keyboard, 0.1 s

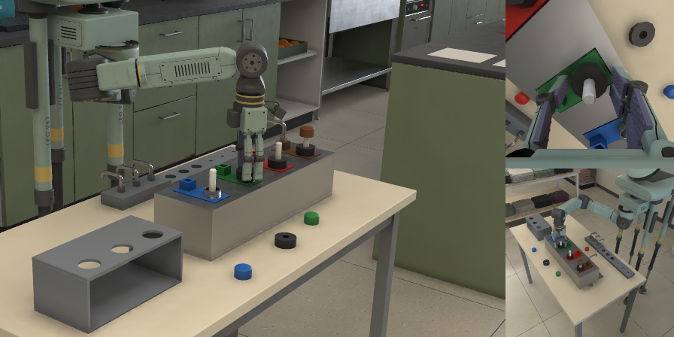R 15 607 1783, 0 100 0, 36 0 -93, 58. Base. Camera 753, 2 32 95, 100 -5 0

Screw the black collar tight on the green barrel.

> q11
